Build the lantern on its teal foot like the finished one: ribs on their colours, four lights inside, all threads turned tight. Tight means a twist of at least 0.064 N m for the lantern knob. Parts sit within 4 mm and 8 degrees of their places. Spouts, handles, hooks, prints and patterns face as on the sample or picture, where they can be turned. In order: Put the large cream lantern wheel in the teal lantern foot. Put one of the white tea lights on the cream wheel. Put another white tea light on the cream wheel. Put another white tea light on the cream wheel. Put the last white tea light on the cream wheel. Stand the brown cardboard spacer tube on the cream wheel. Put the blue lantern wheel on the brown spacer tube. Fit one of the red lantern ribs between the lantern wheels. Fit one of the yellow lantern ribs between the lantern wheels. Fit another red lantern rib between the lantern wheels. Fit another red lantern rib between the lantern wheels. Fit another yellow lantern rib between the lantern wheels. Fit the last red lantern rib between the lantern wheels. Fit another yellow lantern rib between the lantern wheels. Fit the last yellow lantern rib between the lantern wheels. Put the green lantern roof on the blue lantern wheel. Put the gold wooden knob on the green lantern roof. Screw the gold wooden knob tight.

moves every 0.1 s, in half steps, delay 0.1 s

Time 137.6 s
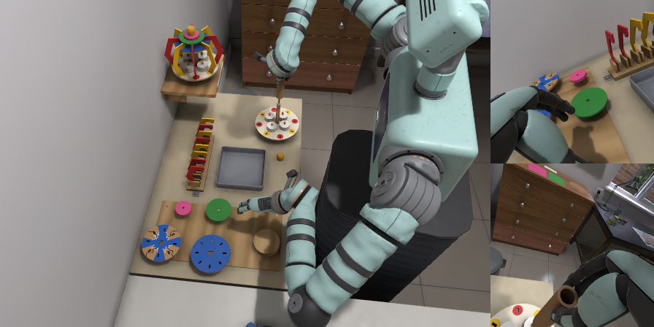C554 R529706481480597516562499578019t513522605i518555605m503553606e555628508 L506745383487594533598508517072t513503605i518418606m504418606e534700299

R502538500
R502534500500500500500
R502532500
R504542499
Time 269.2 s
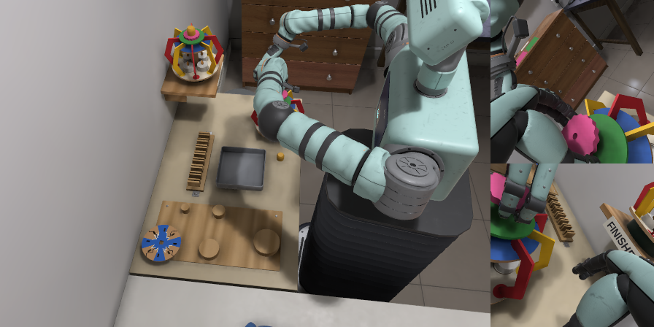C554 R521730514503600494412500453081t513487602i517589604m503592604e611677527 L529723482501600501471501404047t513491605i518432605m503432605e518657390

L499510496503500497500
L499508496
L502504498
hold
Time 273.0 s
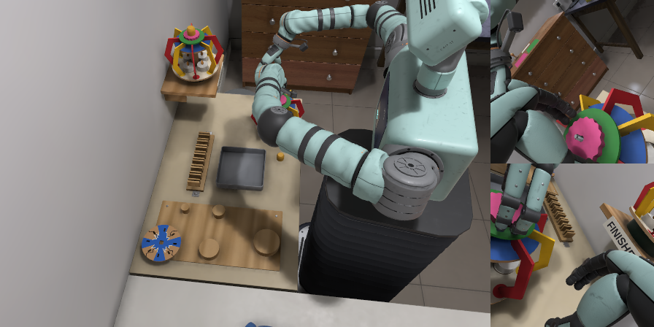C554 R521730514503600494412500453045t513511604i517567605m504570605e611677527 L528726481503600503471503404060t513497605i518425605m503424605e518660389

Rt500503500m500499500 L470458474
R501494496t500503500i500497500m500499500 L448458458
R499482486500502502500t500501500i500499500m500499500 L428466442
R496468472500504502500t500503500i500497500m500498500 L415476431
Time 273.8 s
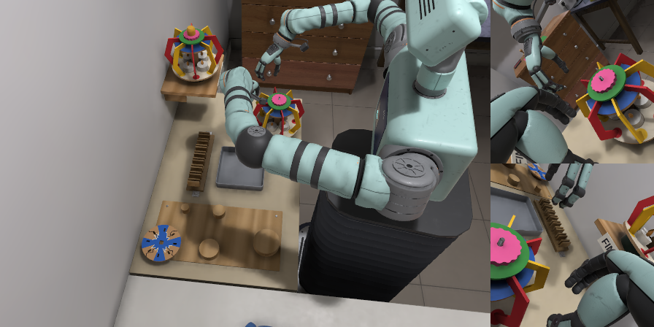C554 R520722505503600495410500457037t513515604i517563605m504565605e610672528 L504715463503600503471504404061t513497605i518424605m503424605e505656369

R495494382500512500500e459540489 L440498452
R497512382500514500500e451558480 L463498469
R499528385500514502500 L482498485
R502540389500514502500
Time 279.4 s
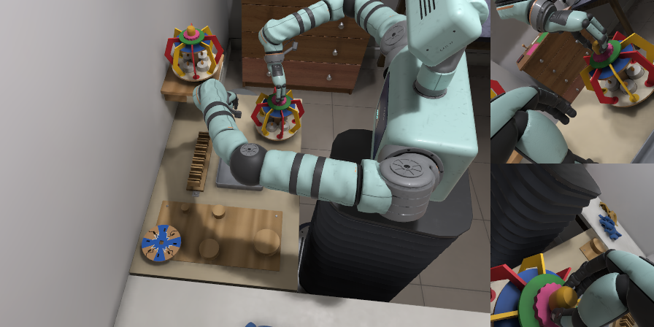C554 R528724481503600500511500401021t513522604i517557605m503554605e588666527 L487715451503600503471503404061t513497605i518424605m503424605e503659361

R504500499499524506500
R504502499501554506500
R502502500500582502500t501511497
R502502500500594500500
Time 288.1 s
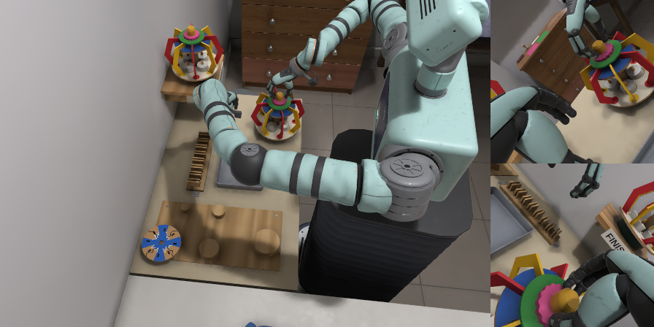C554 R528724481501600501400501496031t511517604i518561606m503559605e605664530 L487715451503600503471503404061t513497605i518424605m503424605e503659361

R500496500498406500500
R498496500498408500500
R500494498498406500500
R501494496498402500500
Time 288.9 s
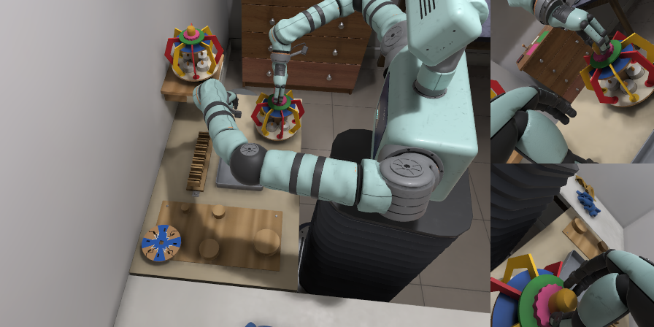C554 R528723481500600500493500400031t512518604i518561606m503561605e593663529 L487715451503600503471503404061t513497605i518424605m503424605e503659361

R503498497502402500500
R503498497502402500500
R502496498504418499500
R502496500504440499500
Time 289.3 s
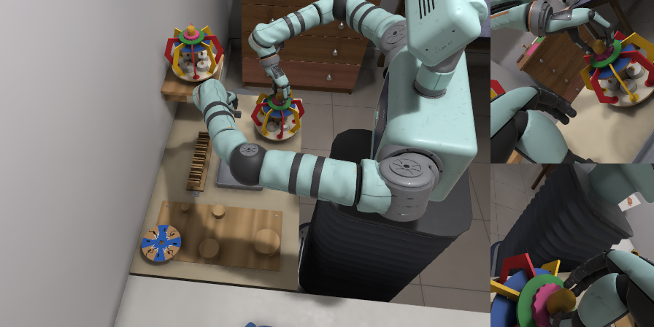C554 R528724481500600498562499422031t512518604i518561606m503561605e578667524 L487715451503600503471503404061t513497605i518424605m503424605e503658361

R502498500502466502500
hold
R504496499502498500500
hold
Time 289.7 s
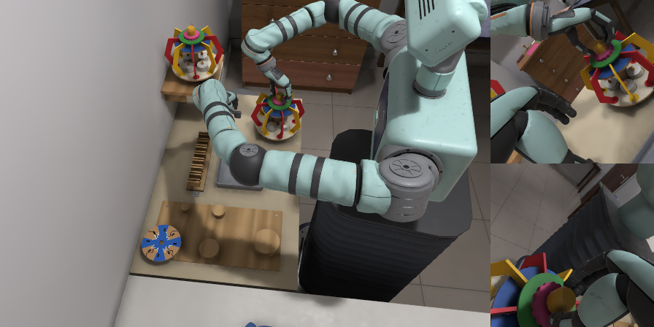C554 R528723481500600499582500442031t512518604i518561606m503561605e572667521 L487715451503600503471503404061t513497605i518424605m503424605e503658361

Rt500503500i500496500m500497500
R501498496500502500500t500505500i500493500m500495500
Rt500505500i500493500m500494500
R503496497500504500500t501500500i500493500m500494500
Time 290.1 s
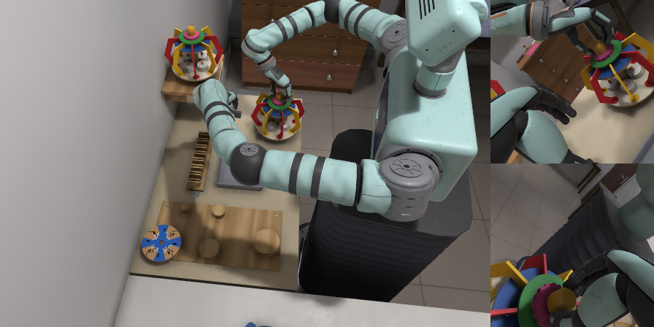C554 R529723481500600500582500442026t512519605i518558606m503558606e572667521 L487715451503600503471503404061t513497605i518424605m503424605e503658361

R503496497500506500500t500499500i500498499m500494500
R502498498500514500500m500494500
R502498498500528500500m500494500
R502500500502556500500t501504499i500497499m501499499
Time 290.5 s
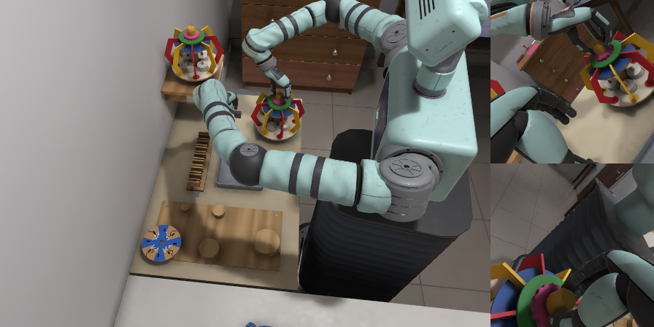C554 R529723481500600500579500439023t512518605i518555606m503552606e573667522 L487715451503600503471503404061t513497605i518424605m503424605e503658361

R502500500500582500500t501509498i499494498m501499498
R500500500500594502500t501514497i499491498m501497498
R502498500500598500500t502515497i499491498
R502498500500598500500m500495498e570476521
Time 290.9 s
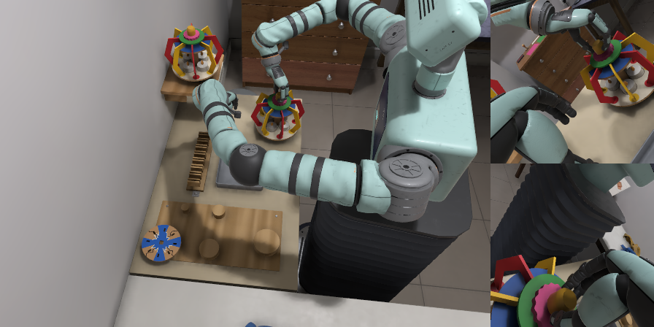C554 R528724481500600500534500406021t512519604i518554605m504551605e584667526 L487715451503600503471503404061t513497605i518424605m503424605e503658361

R502500500500598500500t503513497
R502500498500598502500
R502500500500598502500
R504500499500596500500
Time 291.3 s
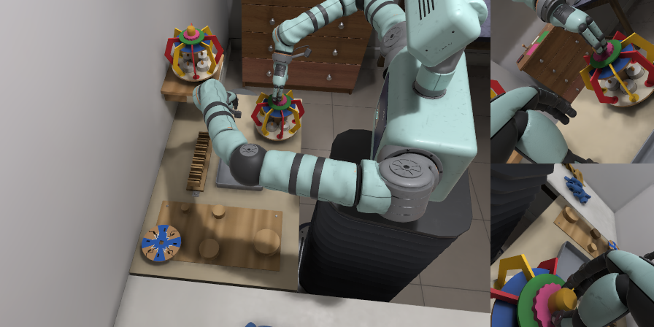C554 R528724481500600501461501408020t511520604i517554605m503551605e599660530 L487715451503600503471503404061t513497605i518424605m503424605e503659361

R506500499500592500500
R505500497498592500500
R505500495498592500500
R503500497500594502500
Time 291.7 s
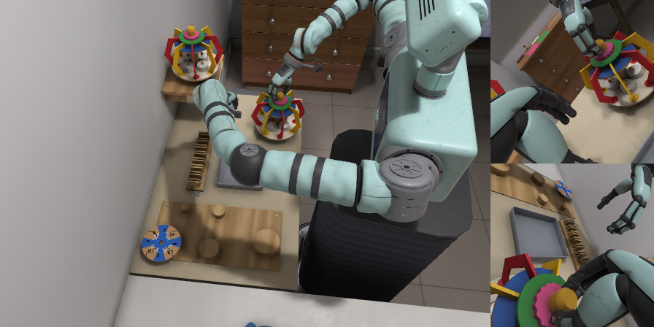C554 R528724481501600500410501455020t512520604i517554606m503551605e606655531 L487715451503600503471503404061t513497605i518424605m503424605e503659361

R502500498502598502500
R501500496500600502500
R501500496500598502500
R501500496502584500500
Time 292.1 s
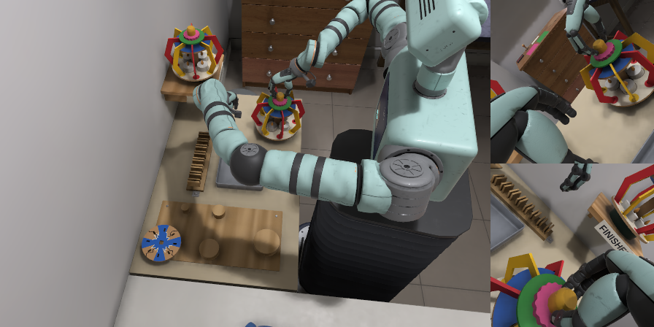C554 R528724481500600499404501526020t512520604i517554606m503551605e602668529 L487715451503600503471503404061t513497605i518424605m503424605e503659361

R501498496502564500500
R501498496502538500500
hold
hold
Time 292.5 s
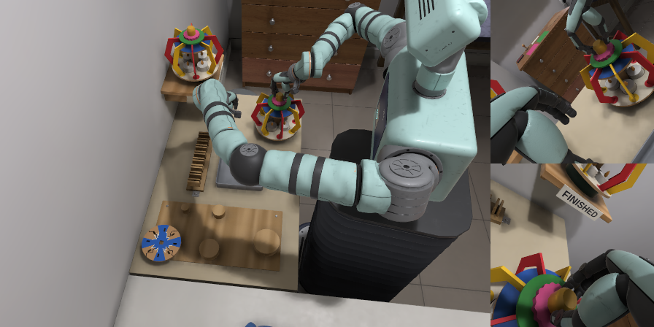C554 R528724482500600499427500568020t512520604i517554606m503551605e591678525 L487715451503600503471503404061t513497605i518424605m503424605e503659361

hold
Rt503512498m500496499
R501498496500496500500t501505499i500496499m500498499
R501496494500484500500t500499500i500501500m500500499
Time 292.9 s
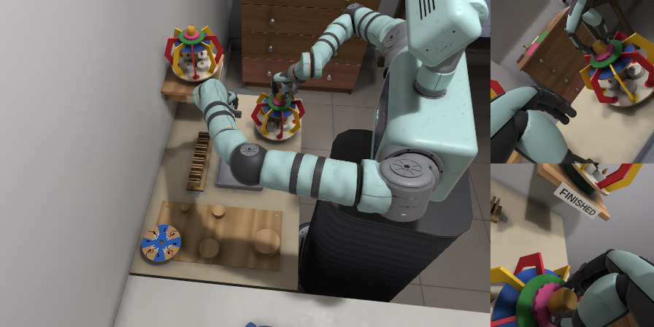C554 R528724482500600500428500569020t512520604i517554606m503551605e591678525 L487715451503600503471503404061t513497605i518424605m503424605e503659361

R501496496500468500500m500501500
R502496498500442500500t500499500i500502500m500502500
R503496495500416500500t500498500i500502500m500502500
R503496495500404502500t500496500i500504500m500504500
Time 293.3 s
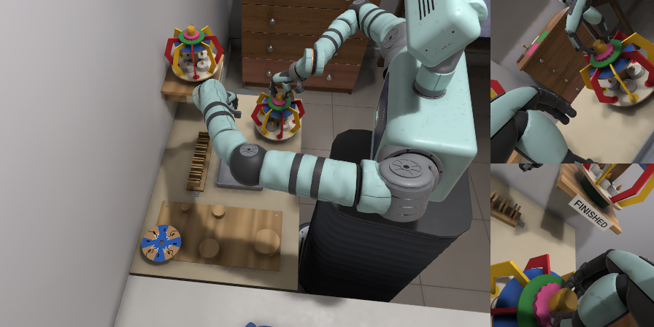C554 R528724481501600500412501548024t512518604i517556606m503553605e597674527 L487715451503600503471503404061t513497605i518424605m503424605e503659361

R501496496500402500500t500497500i500505500m501507500
R501496496498402500500t501500500i500503500m501507500
R502496498498404500500t501502500m501504500
R500496500498406500500m500501500
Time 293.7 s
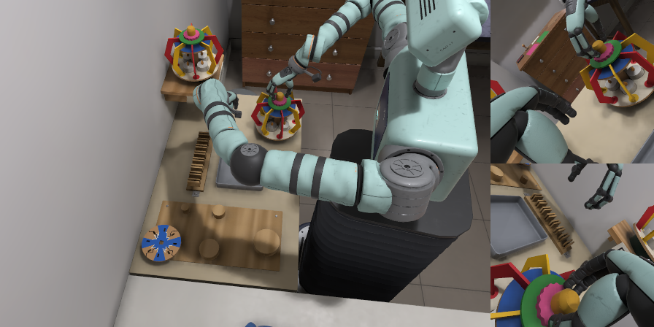C554 R529724481501600501403501477033t512516604i518561606m504561605e606659531 L487715451503600503471503404061t513497605i518424605m503424605e503659361

R498496500498408500500m500499500
R500494498498408500500
R501494494498404500500
R503496493498402500500
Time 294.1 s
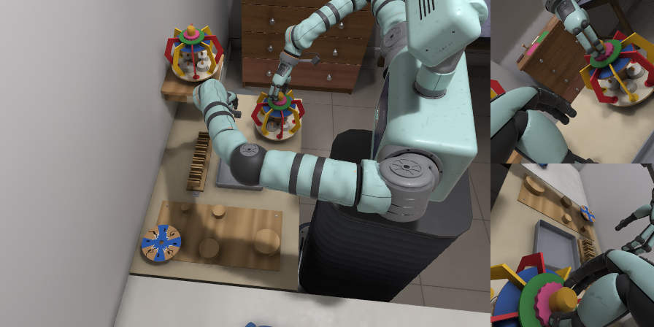C554 R528724481500600501441501419031t512517604i518561606m504561605e602656531 L487715451503600503471503404061t513497605i518424605m503424605e503659361

R503496495500402500500
R503496497502402500500
R502496498502402500500
R502498498502402500500
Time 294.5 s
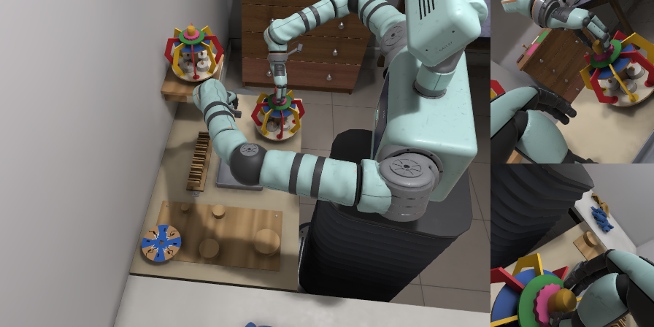C554 R529723481500600500511500401031t513517604i518561606m504561605e590664528 L487715451503600503471503404061t513497605i518424605m503424605e503659361

R502498498502404500500
R502496498502420500500
R503496497502440500500
R504498499502466500500
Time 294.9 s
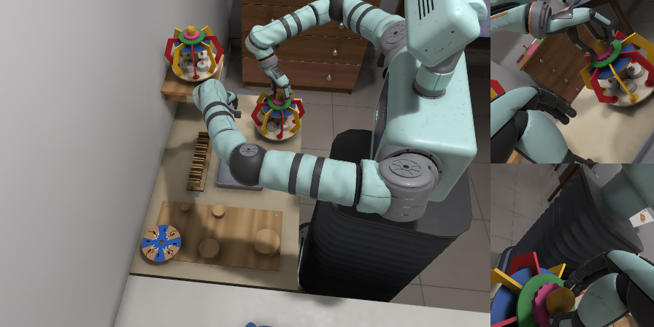C554 R528723481500600499571499430031t513517604i518561606m504561605e575667523 L487715451503600503471503404061t513497605i518424605m503424605e503659361

hold
hold
R502496498
Rt500502500i500496500m500498500
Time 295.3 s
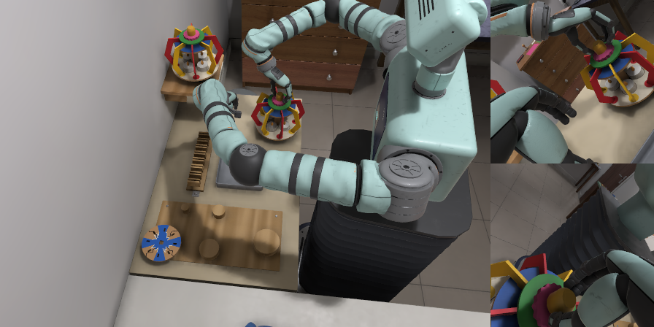C554 R529724481500600499581499441031t513517604i518561606m504561605e572666522 L487715451503600503471503404061t513497605i518424605m503424605e503659361

Rt500505500i500493500m500495500
R502498498502502500500i500493500m500495500
R502498498502504502500t500499500i500493500m500495500
R502496498500506502500t500499500i500498499m500495500
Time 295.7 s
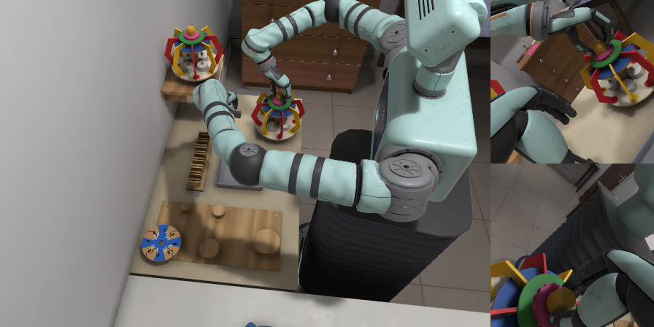C554 R529724481500600500581500441025t512520605i518556606m504557605e572666521 L487715451503600503471503404061t513497605i518424605m503424605e503659361

R502498500500514500500m500495500
R500500500500528500500m500495500
R500500498500556500500t501504499i500496499m500499499
R502500498500582500500t501509498i500493498m500498498
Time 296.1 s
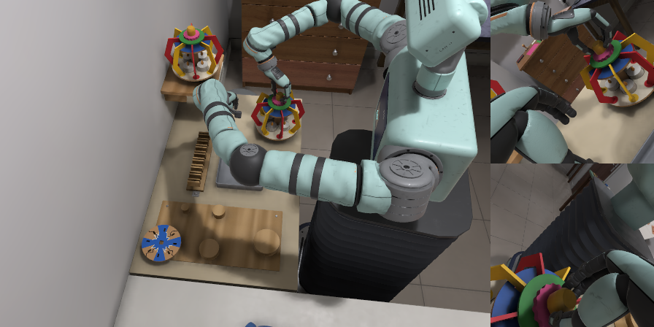C554 R529724481500600500573500431024t512518605i518555606m504553606e575667523 L487715451503600503471503404061t513497605i518424605m503424605e503659361

R502500500500594500500t501513497i500490498m500497498e569488526
R502498498500596500500t501513497i499490497m500496498
R502498498500596500500
R502498498500596502500
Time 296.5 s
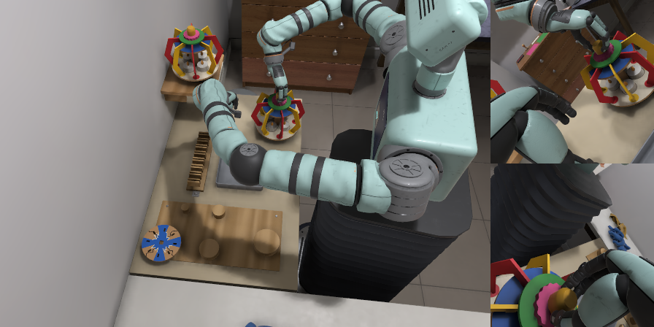C554 R528724481501600501515500401021t512520604i518554605m504553605e588664528 L487715451503600503471503404061t513497605i518424605m503424605e503659361

R500498500500598502500m500496499
R502498500498598502500
R502498500500594500500
R504500499500588500500
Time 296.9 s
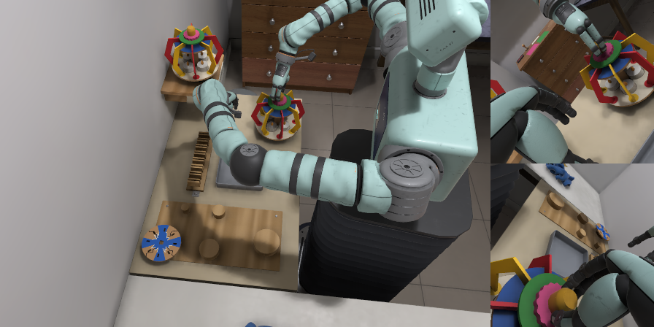C554 R528724481500600501444501417021t512520604i518554605m503552605e602657530 L487715451503600503471503404061t513497605i518424605m503424605e503659361

R503500497498588500500
R503500495498590500500
R503498497500594502500
R503498497500596502500
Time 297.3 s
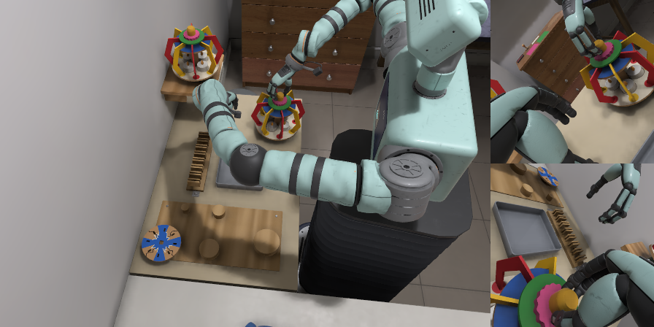C554 R528724481501600500405501470021t511520604i518554605m503552605e606656531 L487715451503600503471503404061t513497605i518424605m503424605e503659361

R502498498500598502500
R502498498502598500500
R501498496502586502500
R501498496502566502500
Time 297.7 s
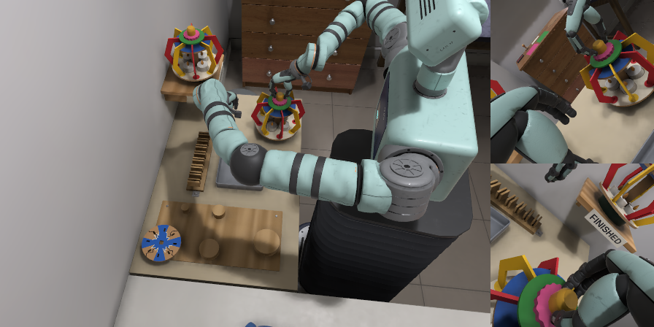C554 R528724482501600499409501541021t511520604i518554605m503552605e599671528 L487715451503600503471503404061t513497605i518424605m503424605e503659361

R501498496502540500500t504512498
R501498496502516500500
R503498495
hold
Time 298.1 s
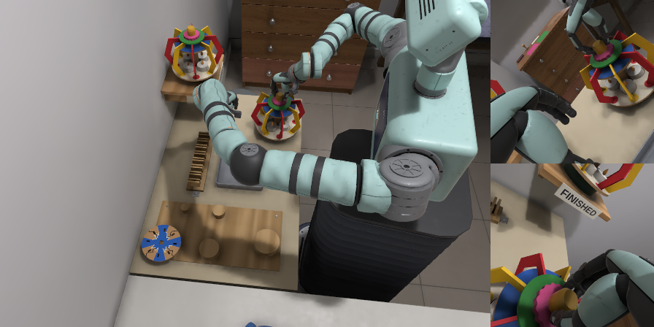C554 R528724482500600500427500569021t512520604i518554605m503552605e591678525 L487715451503600503471503404061t513497605i518424605m503424605e503659361

hold
hold
Rt501506499i500496499m500498499
R501496496500496500500t500499500i500501500m500501500
R501496496500484500500
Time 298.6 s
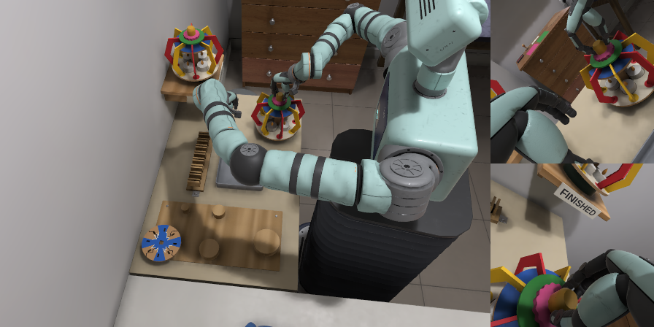C554 R528724482500600500427500569021t512520605i518554605m503552605e591678525 L487715451503600503471503404061t513497605i518424605m503424605e503659361

R501496496500468500500t500498500i500501500m500502500
R501496496500442500500t500498500i500502500m500502500
R502494498500416500500t500497500i500503500m500503500
R503494497500404500500t500497500i500503500m500503500
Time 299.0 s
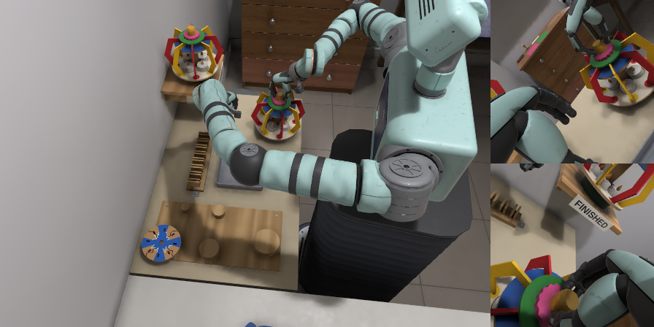C554 R528724481500600500412500548026t512518605i518556605m503555605e597673527 L487715451503600503471503404061t513497605i518424605m503424605e503659361

R503496497500404500500t500499500i500503500m500504500
R502498498500402500500t501501500m500504500
R502498498498404500500
R500494498498408500500i500501500
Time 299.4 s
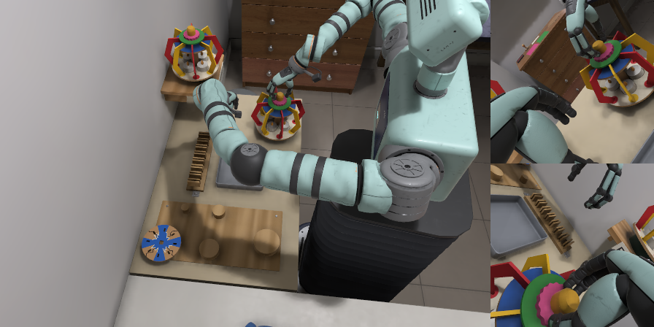C554 R529724481501600501403501476031t512516605i518560605m503560605e606659531 L487715451503600503471503404061t513497605i518424605m503424605e503659361

R498494500498412500500t500501500
R500494498498410500500
R501496496498404500500
R501496496498402500500
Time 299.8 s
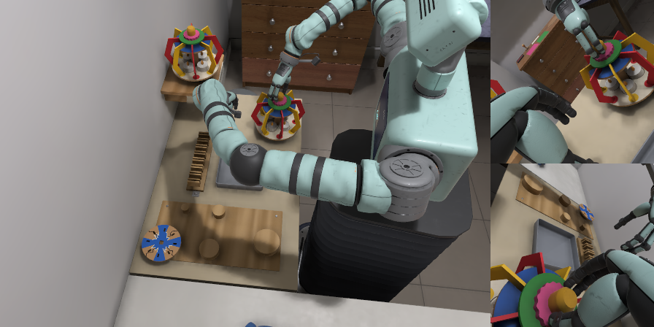C554 R528724481501600501440501420031t513517605i518561605m503561606e602655531 L487715451503600503471503404061t513497605i518424605m503424605e503659361

R501496496500402500500
R503496495500402500500
R503496495500402500500
R503498497502404500500
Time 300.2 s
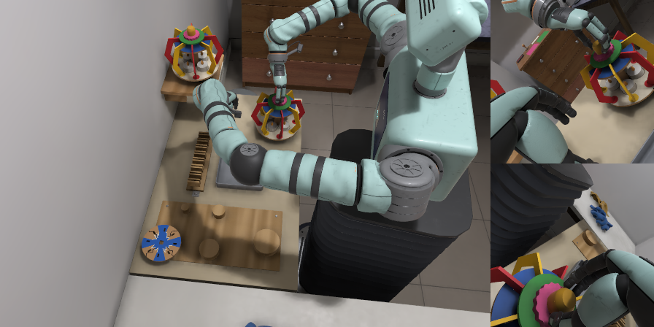C554 R528724481500600499509499400031t513517605i518561605m503561606e590663528 L487715451503600503471503404061t513497605i518424605m503424605e503659361

R504498499504404499500
R502496500502418500500
R502496498502438500500
R502498498502464502500
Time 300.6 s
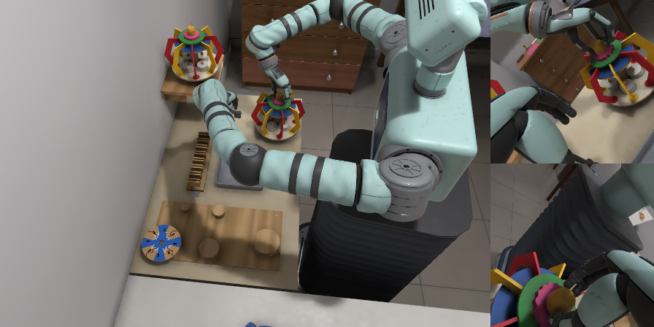C554 R529724481500600499570499429031t513517605i518561605m503561606e575666523 L487715451503600503471503404061t513497605i518424605m503424605e503658361

hold
R504496499502498500500
hold
Rt500502500i500498500m500498500
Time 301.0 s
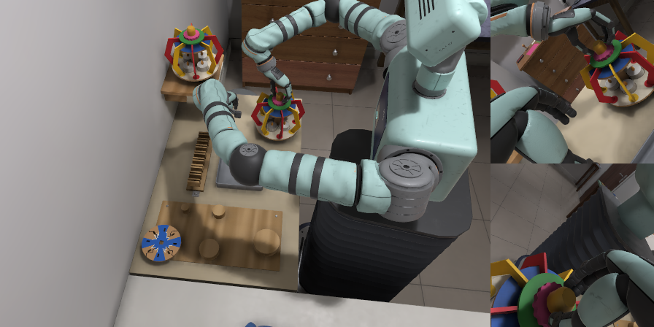C554 R529724481500600499581500441031t513517605i518561605m503561606e572666522 L487715451503600503471503404061t513497605i518424605m503424605e503658361

R502498498500502500500t500505500i500495500m500494500
R502498498500504500500t500505500i500495500
R504496499t500501500i500494500m500494500
R504496499502504500500i500499500m500494500
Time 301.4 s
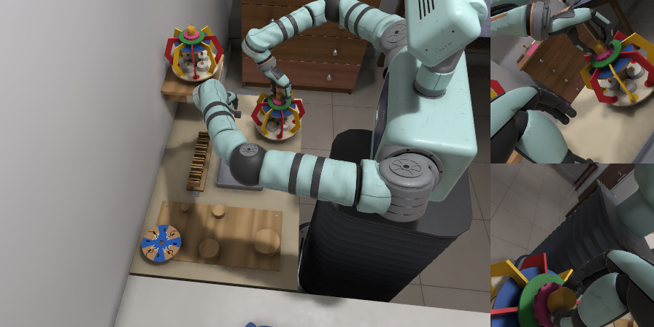C554 R529724481500600500580500440025t513520605i518557606m503557606e573666522 L487715451503600503471503404061t513497605i518424605m503424605e503659361

R503498497500514500500m500494500
R502498498500526500500t501503499i500497499m501499499
R502500498500552500500t501509498i500494498m501499498
R502500498500580500500t501512497i500493498m500498498e552494521
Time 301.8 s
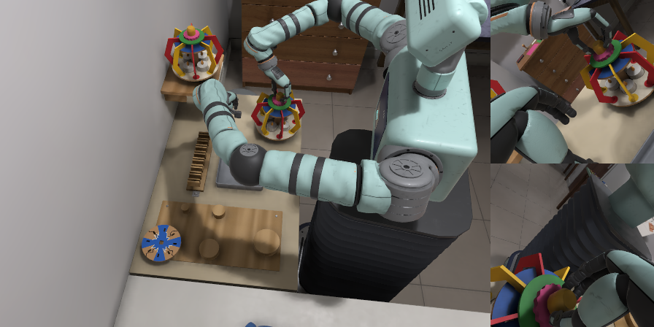C554 R529724481500600500570500428023t512519605i518555605m503553606e575666523 L487715451503600503471503404061t513497605i518424605m503424605e503659361

R502500498500592500500t501512498i500493499m500497499
R502498498500594502500t502513497i499493498m500496499
R502498498500596502500t502514497i499492498
R502500498500596500500t503513497
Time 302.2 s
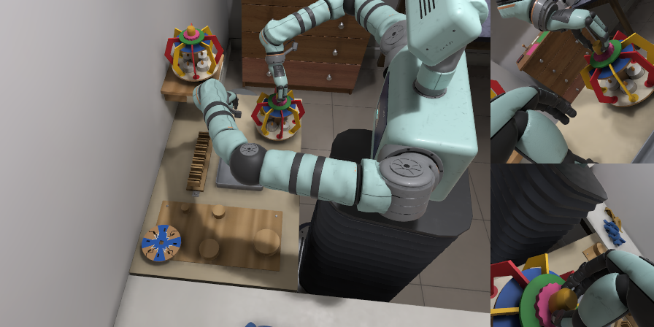C554 R529724481500600501508501400021t511520604i518554605m503553605e588664528 L487715451503600503471503404061t513497605i518424605m503424605e503658361

R502500500500596500500
R500498500500596500500
R502500500500592500500
R504500499500588502500
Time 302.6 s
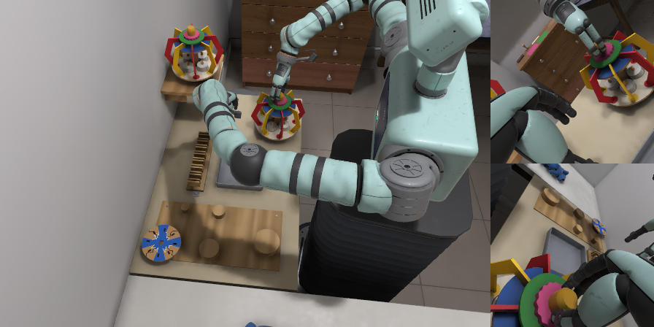C554 R528724481501600501440501420021t512521604i518555605m503553605e601657530 L487715450503600503471503404061t513497605i518424605m503424605e503659361

R503500497498586502500
R503500497498586500500
R503500497500588500500
R502500498500594502500
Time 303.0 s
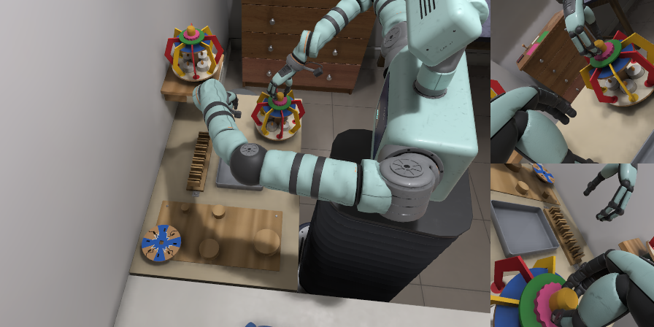C554 R529724482501600500404501473021t512521604i518555605m503554605e606655531 L487715451503600503471503404061t513497605i518424605m503424605e503659361

R502500498500596502500
R502500498502596502500
R502498498502588500500e438568481
R502498498502570500500
